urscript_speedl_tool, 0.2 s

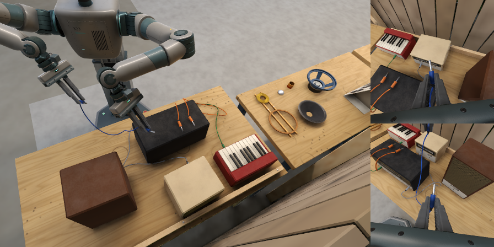R -417 789 607, 48 82 -32, -55 0 -83, 12. L -109 790 472, 48 82 -31, -54 0 -84, 13. Base. Camera 1168, 6 84 54, 100 -8 0

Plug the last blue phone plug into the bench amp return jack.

speedl(in_tool([0.000, 0.000, 0.000, 0.00, 0.00, 0.00]), a=5) # right
rq_move(255) # right
speedl(in_tool([0.000, 0.000, 0.000, 0.00, 0.00, 0.00]), a=5) # left
rq_move(255) # left
set_base([0.000, 0.000, 0.00])
